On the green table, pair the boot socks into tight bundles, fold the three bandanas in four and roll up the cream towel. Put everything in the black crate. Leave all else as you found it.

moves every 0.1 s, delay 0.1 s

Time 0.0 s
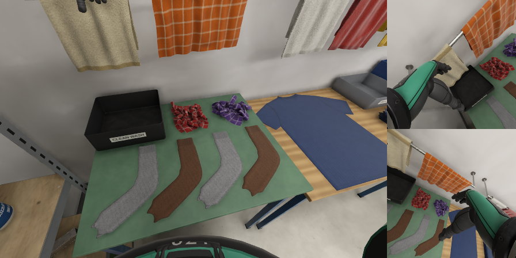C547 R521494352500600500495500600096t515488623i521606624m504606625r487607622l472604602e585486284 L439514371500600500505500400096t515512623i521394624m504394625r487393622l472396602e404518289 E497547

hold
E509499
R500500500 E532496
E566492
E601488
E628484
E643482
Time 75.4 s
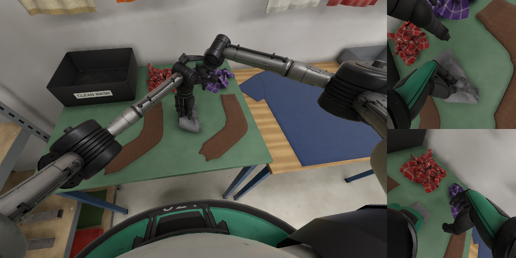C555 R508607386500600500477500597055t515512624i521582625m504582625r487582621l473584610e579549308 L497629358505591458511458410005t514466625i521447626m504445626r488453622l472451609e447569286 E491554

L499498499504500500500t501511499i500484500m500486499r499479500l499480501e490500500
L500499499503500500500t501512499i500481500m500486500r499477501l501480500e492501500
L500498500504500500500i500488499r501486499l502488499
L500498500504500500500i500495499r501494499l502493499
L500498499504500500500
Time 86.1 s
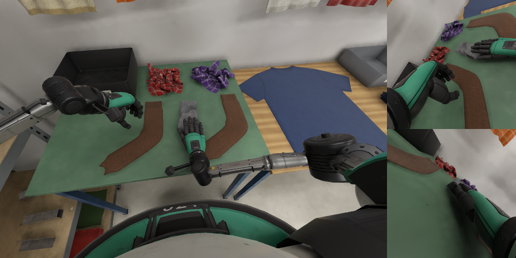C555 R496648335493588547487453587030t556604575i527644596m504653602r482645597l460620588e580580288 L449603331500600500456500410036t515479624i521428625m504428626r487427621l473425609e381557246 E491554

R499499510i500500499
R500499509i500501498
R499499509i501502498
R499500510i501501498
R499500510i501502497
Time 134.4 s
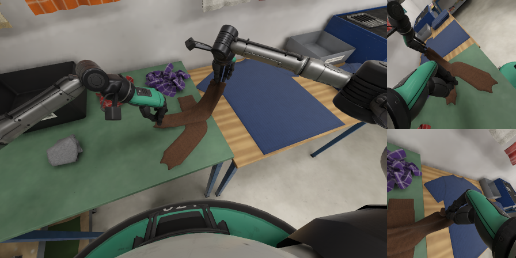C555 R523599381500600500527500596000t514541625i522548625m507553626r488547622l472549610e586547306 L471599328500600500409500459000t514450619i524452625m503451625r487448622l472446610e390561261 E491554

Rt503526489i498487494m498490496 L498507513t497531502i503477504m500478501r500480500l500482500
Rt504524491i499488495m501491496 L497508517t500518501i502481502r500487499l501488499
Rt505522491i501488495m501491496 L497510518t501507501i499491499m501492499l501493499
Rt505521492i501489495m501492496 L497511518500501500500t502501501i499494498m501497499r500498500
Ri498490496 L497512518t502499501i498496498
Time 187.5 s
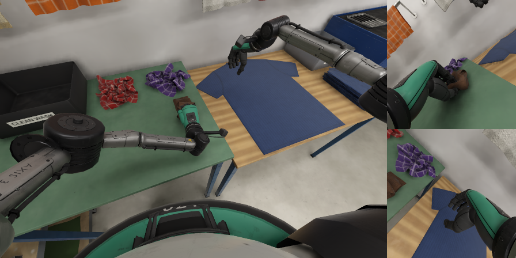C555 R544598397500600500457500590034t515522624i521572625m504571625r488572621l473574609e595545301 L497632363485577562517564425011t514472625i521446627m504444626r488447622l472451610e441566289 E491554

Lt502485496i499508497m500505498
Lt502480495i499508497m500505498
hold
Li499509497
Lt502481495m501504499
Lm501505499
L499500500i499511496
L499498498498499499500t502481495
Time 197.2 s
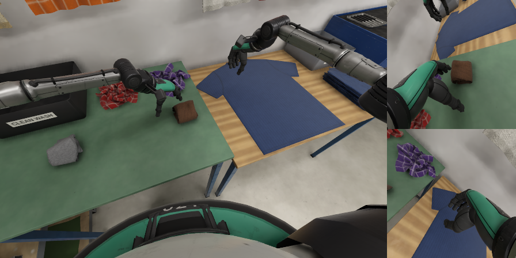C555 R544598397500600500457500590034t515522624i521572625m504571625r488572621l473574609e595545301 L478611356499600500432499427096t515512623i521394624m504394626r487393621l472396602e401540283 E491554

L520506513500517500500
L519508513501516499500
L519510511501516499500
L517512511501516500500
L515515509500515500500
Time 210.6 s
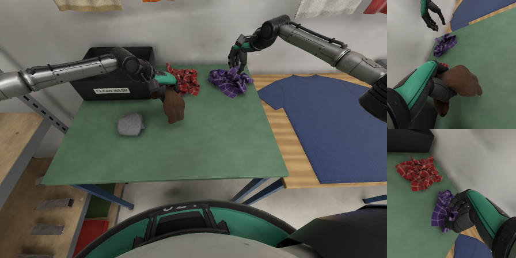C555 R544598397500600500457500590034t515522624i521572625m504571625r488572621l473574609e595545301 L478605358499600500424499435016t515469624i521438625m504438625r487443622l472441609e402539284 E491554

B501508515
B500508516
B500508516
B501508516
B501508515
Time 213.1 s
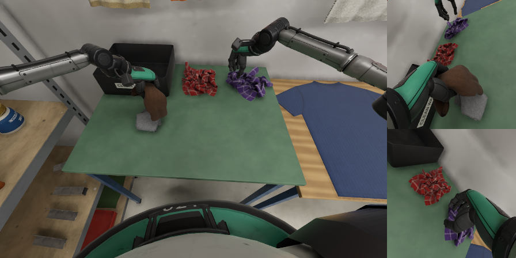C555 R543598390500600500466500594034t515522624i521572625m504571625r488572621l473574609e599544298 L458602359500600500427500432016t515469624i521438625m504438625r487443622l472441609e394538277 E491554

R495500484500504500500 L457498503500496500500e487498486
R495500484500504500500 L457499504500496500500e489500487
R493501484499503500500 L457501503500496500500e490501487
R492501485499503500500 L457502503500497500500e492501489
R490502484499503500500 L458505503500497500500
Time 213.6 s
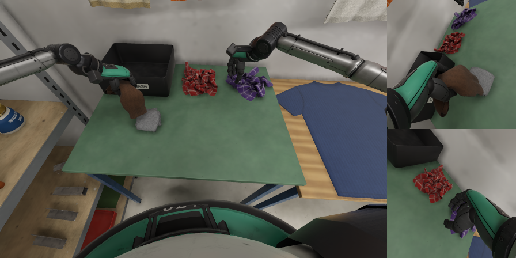C555 R540598382500600500473500596034t515522624i521572625m504571625r488572621l473574609e603544295 L436602361500600500432500427016t515469624i521438625m504438625r487443622l472441609e387538269 E491554

R489503484500503500500 L458506504500496500500
R488503485500503500500 L458507503500496500500
R487503486500503500500 L458507503500496500500
R487503486 L462507503500496500500
R488503488 L467508503
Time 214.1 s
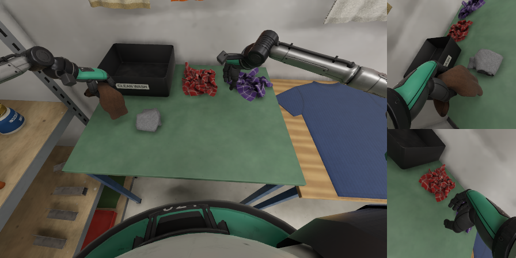C555 R534600375500600500478500598034t515522624i521572625m504571625r488572621l473574609e604545294 L415605363500600500436500423016t515469624i521438625m504438625r487443622l472441609e385540265 E491554

R491502491500501500500 L476507502500498501500
R494501494 L484505501
R497500496 L491501501500499500500
hold
hold
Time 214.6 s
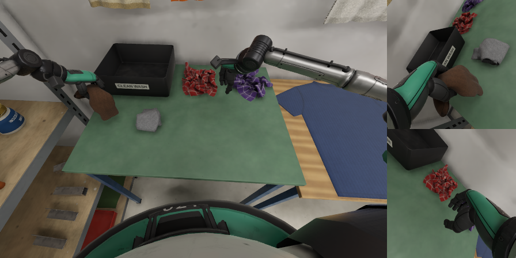C555 R531600371500600500479500598034t515522624i521572625m504571625r488572621l473574609e604546294 L405608364500600500438500421016t515469624i521438625m504438625r487443622l472441609e385542265 E491554

hold
hold
hold
L499502500
L497505501
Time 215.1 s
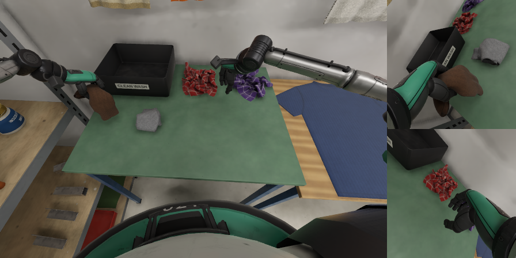C555 R531600371500600500479500598034t515522624i521572625m504571625r488572621l473574609e604546294 L405608364500600500439500421016t515469624i521438625m504438625r487443622l472441609e385542265 E491554

L495509502
L495512502e503502504
L495515502
R500500500 L496516502
L499517500
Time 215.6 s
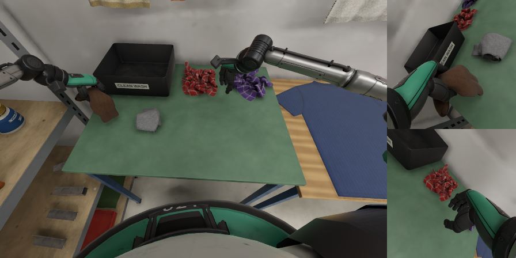C556 R531600371500600500479500598034t515522624i521572625m504571625r488572621l473574609e604546294 L403613365500600500439500421016t515469624i521438625m504438625r487443622l472441609e386543266 E491554

L501516498
L504515495
L507513494
L510512492
L511511491
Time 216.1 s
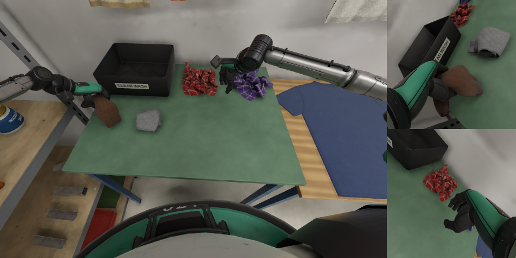C555 R531600371500600500479500598034t515522624i521572625m504571625r488572621l473574609e604546294 L405621363500600500438500421016t515469624i521438625m504438625r487443622l472441609e387547266 E491554

L511511491
L510511492
L511511491
L511510491
L511510491
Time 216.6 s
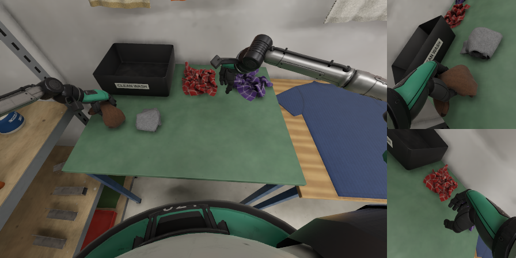C555 R531600371500600500479500598034t515522624i521572625m504571625r488572621l473574609e604546294 L411627358500600500439500421016t515469624i521438625m504438625r487443622l472441609e386548264 E491554

L511511492
L509511492
L507510494
L505507496
L504506497
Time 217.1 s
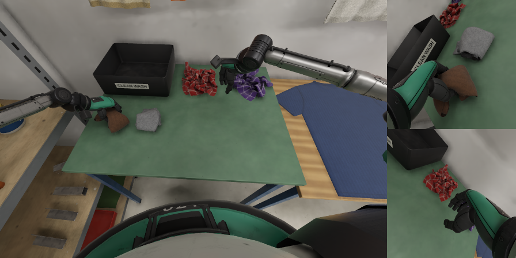C555 R531600371500600500479500598034t515522624i521572625m504571625r488572621l473574609e604546294 L415632355500600500439500421016t515469624i521438625m504438625r487443622l472441609e385550262 E491554

hold
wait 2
Lt500500501
Lt500505501i500495501m500495501r500495501l499495501
Lt499518502i500481502m500481502r500479503l498483502
Lt500529501i500469501m500472501r500465501l499472500
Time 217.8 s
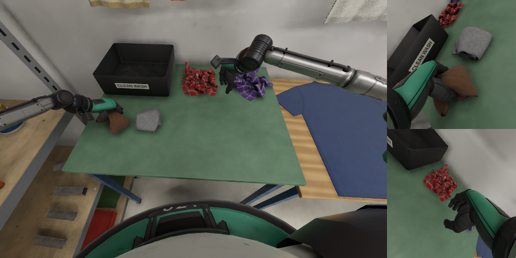C555 R531600371500600500479500598034t515522624i521572625m504571625r488572621l473574609e604546294 L416633354500600500438500421022t515472625i521435626m504435626r487440622l472438610e385550262 E491554

Lt500528499i500472499r501472500l500473497
Lm500482498l501483496
Lr500491498l501488496
Ll501493497
L500499500
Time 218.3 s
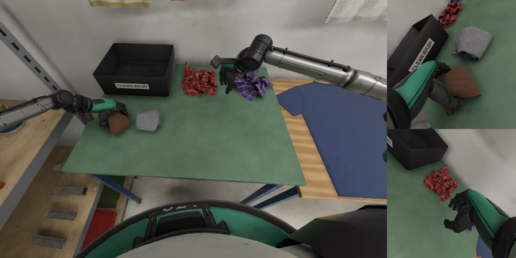C555 R531600371500600500479500598034t515522624i521572625m504571625r488572621l473574609e604546294 L416633354500600500438500421084t515503624i521403626m504404625r488405622l471404607e385550262 E491554

hold
hold
L500499500
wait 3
L500499500
hold
hold
L500499499
hold
hold
L500499500
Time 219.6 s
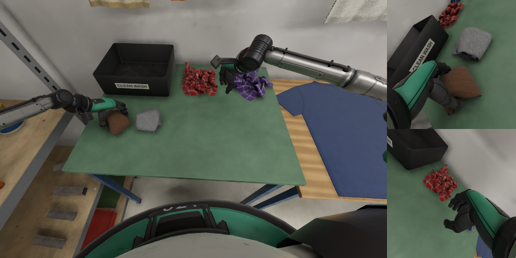C555 R531600371500600500479500598034t515522624i521572625m504571625r488572621l473574609e604546294 L416633354500600500439500421085t515504624i521403626m504403625r487403622l473405607e385550262 E491554

hold
hold
L500499500
hold
hold
hold
L500499500e500496502
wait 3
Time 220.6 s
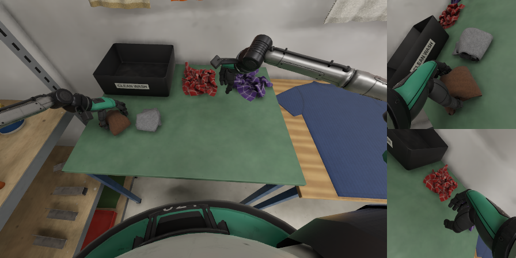C555 R531600371500600500479500598034t515522624i521572625m504571625r488572621l473574609e604546294 L416633355500600500438500421085t515504624i521403626m504403625r487403622l473405607e385549262 E491554

L500494499
L500487499
L500479500
L501474500
L501470500500499500500
L503469498500498500500
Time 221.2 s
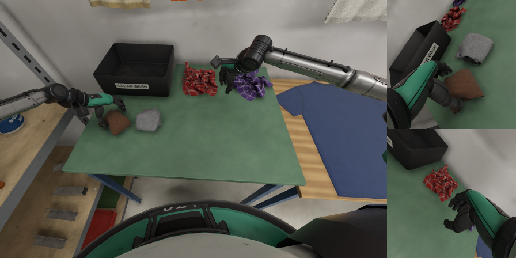C555 R531600371500600500479500598034t515522624i521572625m504571625r488572621l473574609e604546294 L416625354500600500438500421085t515504624i521403626m504403625r487403622l473405607e383546261 E491554

L511473494501495500500
L519478490502491499500
L525485487502488499500
L528490486502486499500
L529493486503486498500
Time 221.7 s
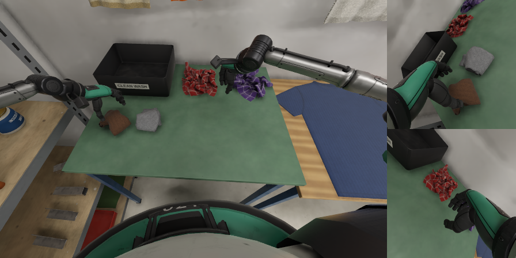C555 R531600371500600500479500598034t515522624i521572625m504571625r488572621l473574609e604546294 L422613351500600502448502415085t515504624i521403626m504403625r487403622l473405607e379540255 E491554

L529495486503486498500
L527497487502487498500e499501498
L524498489502488499500e500502500
L518498492502491499500
L513498494501493499500
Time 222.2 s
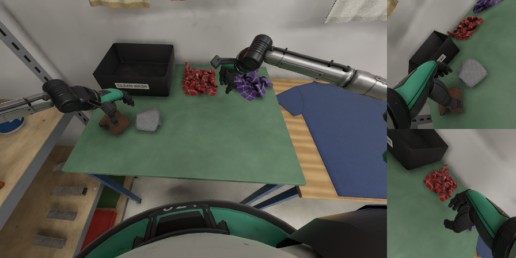C555 R531600371500600500479500598034t515522624i521572625m504571625r488572621l473574609e604546294 L436610345502600507469507405085t515504624i521403626m504403625r487403622l473405607e378539253 E491554

hold
L502500499
hold
hold
L502501499502499500500t500493500i500504499m500506500r500505500l500506502
L505502498503499499500t500487500i500510499m500511500r500511500l500511502
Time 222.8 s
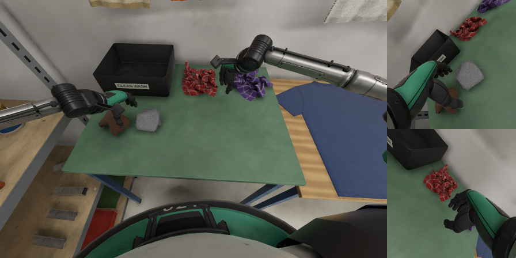C555 R531600371500600500479500598034t515522624i521572625m504571625r488572621l473574609e604546294 L439610343502600508475508404085t515504624i521403626m504403625r487403622l473405607e378540253 E491554

L508504497505498499500t500487500i500511500m500512500r500512500l500513502
L509505497506498499500t500487500i500513500m500512500r500512500l499510500
L510508496506497499500t500489500i500512500m500512500r500512500l499503500
L511508496507497498500t500497500i500502500m500501500r500505500
L511509497507497498500i500501500m500501500l500501500
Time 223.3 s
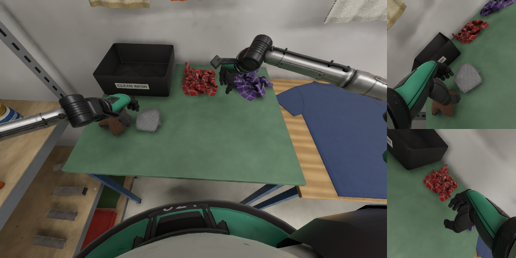C555 R531600371500600500479500598034t515522624i521572625m504571625r488572621l473574609e604546294 L443613342503599516479517404051t515486624i521420625m504420625r487420622l472420609e379544252 E491554

L511509498507498499500t500498500i500503500m500503500r500502500l500503500
L510511498507498499500t500496500i500504500m500504500
L510511499507498499500t500499500i500501500m500502500l500501500
L509512500506498499500t500498500i500501500m500501500
L508512501506499499500t500493499i500504499m500502499
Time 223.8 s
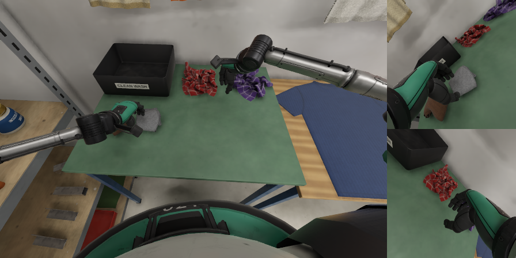C555 R531600371500600500479500598034t515522624i521572625m504571625r488572621l473574609e604546294 L449617342505596528483529406044t515483624i521424625m504423625r487424622l472422610e380551252 E491554

L507512501506499499500t500498500i500501500m500501500
L507512502505499499500t500494500i500503500m500502500
L504513502504499499500t500503501i500499501m500500501
L503514502503499500500e505509502
L501514502503499500500t500504500e505508502
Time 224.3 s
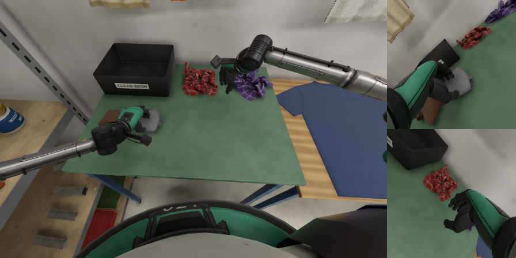C555 R531600371500600500479500598034t515522624i521572625m504571625r488572621l473574609e604546294 L452624343506593537486537408037t515478624i521426625m504425625r487424622l472422610e383558252 E491554

L501514502503500500500
L500513501
L499511501501500500500
L499508501
L500506501501500500500
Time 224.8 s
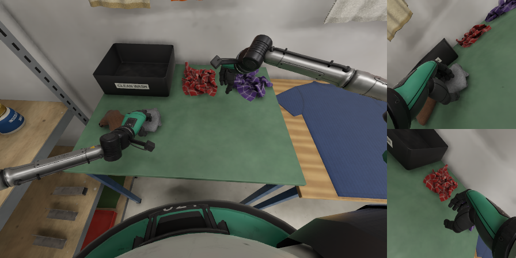C555 R531600371500600500479500598034t515522624i521572625m504571625r488572621l473574609e604546294 L452630344506591540486540410042t515482624i521425626m504425626r487424622l472422610e386562252 E491554

hold
hold
hold
L499500501501500499500t500496500i500505500m500505500r500504500l500503500
L499501502502500499500t500495500i500506500m500506500r500505500l500504500
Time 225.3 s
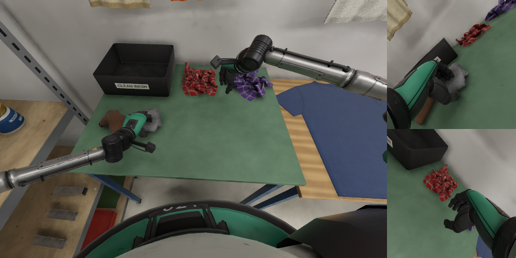C555 R531600371500600500479500598034t515522624i521572625m504571625r488572621l473574609e604546294 L453632344506591541486541410042t515482624i521425626m504425626r487424622l472422610e386563252 E491554

L499501502504500499500t500495500i500506500m500506500r500506500
L500501501505500499500t500496500i500507500m500506500r500506500l500504500
L500501501505500499500t500496500i500507500m500506500r500506500l500505500
L501501502506500499500t500496500i500507499m500506499r500506500
L501501502510500499500t500496500i500507499m500506499r500506500l501505500
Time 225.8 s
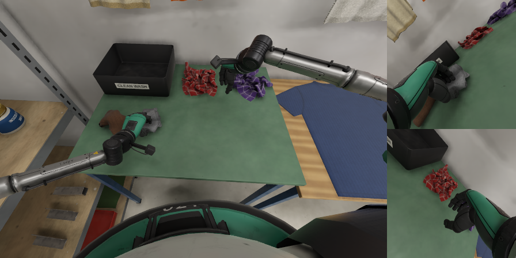C555 R531600371500600500479500598034t515522624i521572625m504571625r488572621l473574609e604546294 L452632345508588547487548413025t515475624i521436626m504435626r487434622l472429610e387565251 E491554

L500501501512500498500t500496500i500506500m500506500r500506500l501506500
L500502500512500498500t500495500r500506500l500506500
L500502501511500498500t500495500i500505500m500505500r500506500l500506500
L500503501t500495500i500506500m500506500r500506500l500506500
L500502502t500495500i500506500m500506500r500506500l500506500
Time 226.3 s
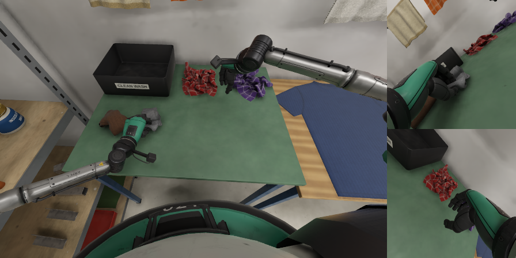C555 R531600371500600500479500598034t515522624i521572625m504571625r488572621l473574609e604546294 L453633346510577563488564424011t516469625i521443626m504442626r487443622l472438610e389570247 E491554

L501500502t499494500i500507499m500506500r500506499l500506500
L501499502t499494500i500508498m500507499r500506499l500506500
Lt499492499m500507499r500506500l500506500
L500499501t500492498i500505498m501504498l500507499
Lt501486496i499508497m501505497
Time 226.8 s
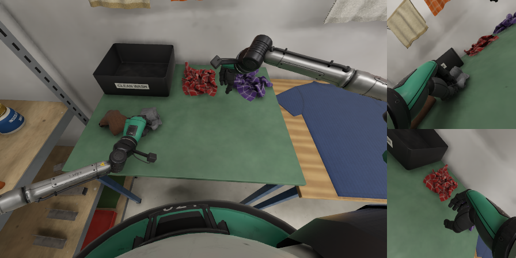C555 R531600371500600500479500598034t515522624i521572625m504571625r488572621l473574609e604546294 L453633347510577563489564424004t515467626i521448626m503448627r487451622l472447610e390571247 E491554

Lt501480494i499511496m501507497
Lt501480494m500507497
hold
Lt501480493i498512495
Lm501508496
hold
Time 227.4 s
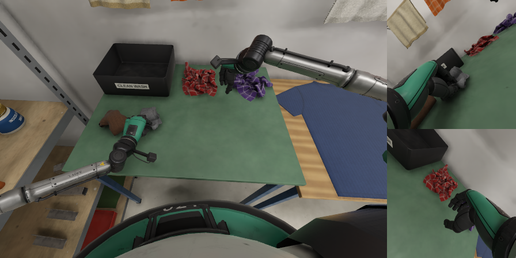C555 R531600371500600500479500598034t515522624i521572625m504571625r488572621l473574609e604546294 L453632347510577563489564424002t516466626i523449626m503448627r487453622l472451609e390571247 E491554

hold
L500498499t501480493
L500494498498501500500
L499490497496500501500
L498487496494500501500
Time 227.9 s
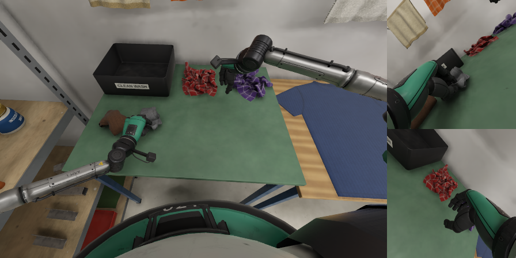C555 R531600371500600500479500598034t515522624i521572625m504571625r488572621l473574609e604546294 L453631347510578562488563423002t516466626i523448626m503448627r487453622l472451609e389570247 E491554

L498485496492499501500e490483504
L499483496490499502500
L499482498488498502500
L499483498486497502500
L499483499485496501500
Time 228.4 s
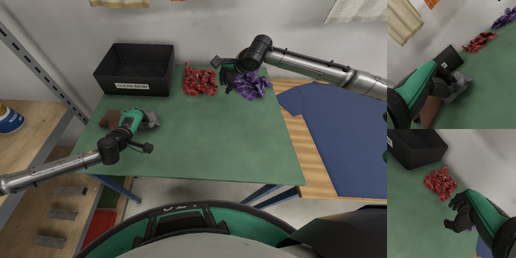C555 R531600371500600500479500598034t515522624i521572625m504571625r488572621l473574609e604546294 L452624344507587548489549413002t516466626i523449626m503449627r487453622l472451609e385562249 E491554

L499484499484496501500
L498487500485496501500
L499489500487497501500
L499493500490497501500
L500494500492498501500
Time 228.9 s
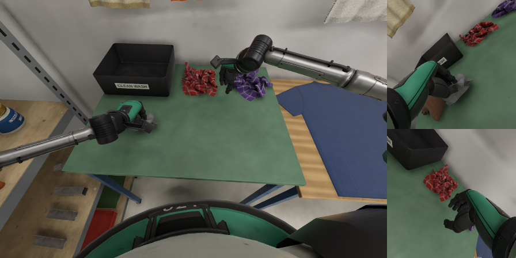C555 R531600371500600500479500598034t515522624i521572625m504571625r488572621l473574609e604546294 L451617343502596526494526404002t516466626i523449626m503449626r487453622l472451609e383555254 E491554

hold
hold
hold
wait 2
L499500504497499500500
L499499507493497500500
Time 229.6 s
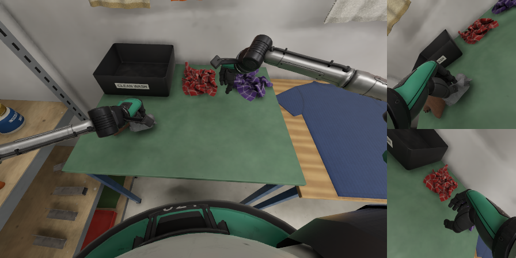C555 R531600371500600500479500598034t515522624i521572625m504571625r488572621l473574609e604546294 L451617343501598521495521402002t516466626i523449626m503449626r487453622l472451609e384554256 E491554

L498498512489496500500
L498499515486496501500e511492524
L498499519484495501500
L499499520484495500500
L499500520486496499500
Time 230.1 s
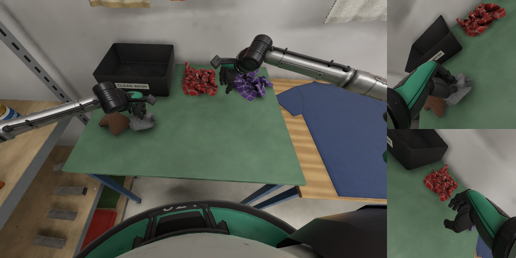C555 R531600371500600500479500598034t515522624i521572625m504571625r488572621l473574609e604546294 L450616350500600499502499400002t515466626i523449626m503449626r487453622l472451609e388551266 E491554

L499502520488497499500
L499505519490497500500
L500507518492497500500
L500510517493498500500
L500511517494498499500
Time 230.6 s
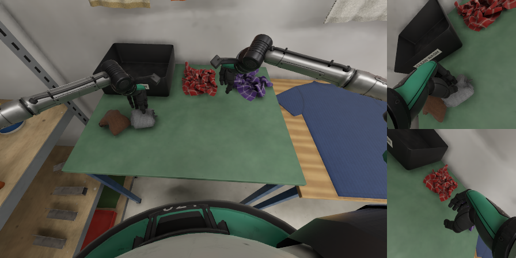C555 R531600371500600500479500598034t515522624i521572625m504571625r488572621l473574609e604546294 L449619359501598480508480402002t515466626i523449626m503449626r487453622l472451609e398551277 E491554

L499512516494498499500
L499513514495497500500
L500513511496498500500
L500512508497498500500
L500509506
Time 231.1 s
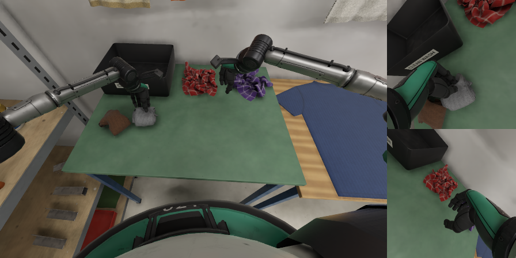C556 R531600371500600500479500598034t515522624i521572625m504571625r488572621l473574609e604546294 L449625365504595470511470405001t515466626i523449626m503449626r487453622l472451609e408553283 E491554

L500507504499499500500
hold
hold
hold
hold
Li497511496l500499500
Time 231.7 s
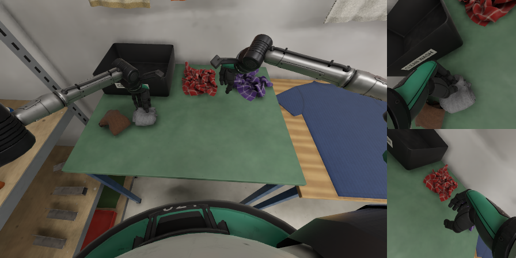C555 R531600371500600500479500598034t515522624i521572625m504571625r488572621l473574609e604546294 L449628367504595469512469406001t515466626i523450626m503449626r487453622l472451609e411554285 E491554

Lt501487495i498504498m501500498r500494500l498494501
Lt500501499i499487502m500488500r500487501l498485502
Lt501511499i500481500m500483499r499478500l500479501
L500499500t500514500i500481500m500486499r500485500
Lt500513499i500488498m500489499r501492499
Lt500505500i500496499r501494499l501495499
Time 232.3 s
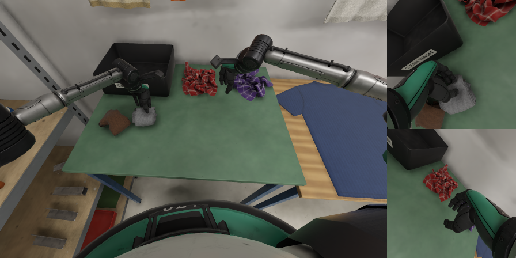C555 R531600371500600500479500598034t515522624i521572625m504571625r488572621l473574609e604546294 L449627367504595469512469406029t515476625i521431626m504433625r487433622l471430610e411554285 E491554

L500500500m500497500
hold
Lt500499500
L500499500
L500498501
hold
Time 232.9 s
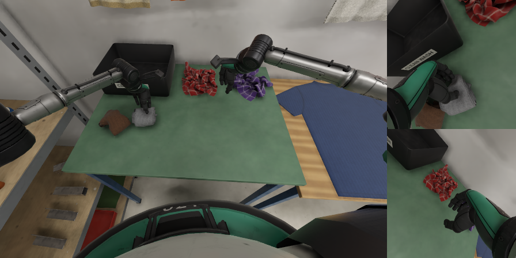C555 R531600371500600500479500598034t515522624i521572625m504571625r488572621l473574609e604546294 L449627367504595469512469406034t515478624i521429625m504428625r488428621l472426609e411554285 E491554

hold
L500499500
hold
L500498501
hold
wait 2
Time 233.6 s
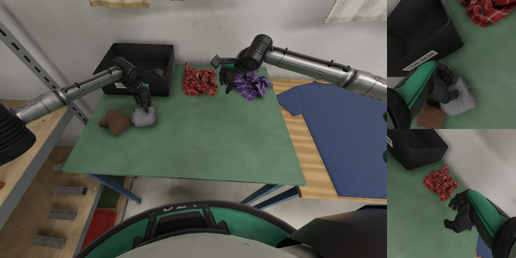C555 R531600371500600500479500598034t515522624i521572625m504571625r488572621l473574609e604546294 L449627367504595469512469406034t515478624i521429625m504428625r488428621l472426609e411554285 E491554

L500494500502501500500
L500488499505502501500e490493497
L500481499507503501500e484490494
L500477498509504501500
L502474498511506500500
L505473499512509500500
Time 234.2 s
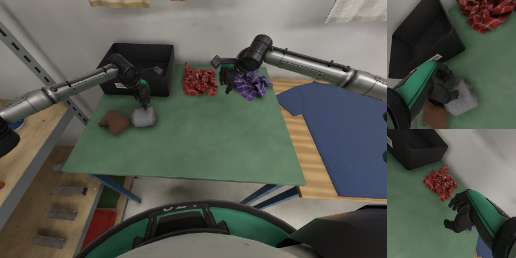C555 R531600371500600500479500598034t515522624i521572625m504571625r488572621l473574609e604546294 L449620368502597478509478403034t515478624i521429625m504428625r488428621l472426609e406551283 E491554

L510475500512511500500
L516477501512512500500
L521480502511513499500
L523483503510512499500
L524486504509511499500
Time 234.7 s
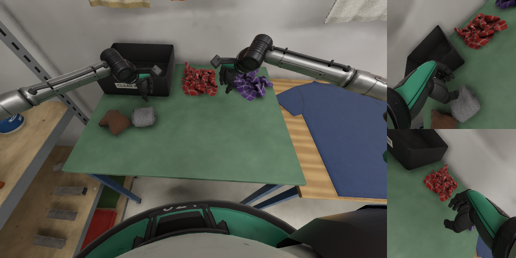C555 R531600371500600500479500598034t515522624i521572625m504571625r488572621l473574609e604546294 L455608369500600499490499401034t515478624i521429625m504428625r488428621l472426609e399548279 E491554

L526487505508509498500e504497504
L526488506507508498500
L526489506507507498500
L523493505506506499500
L521495505504504499500
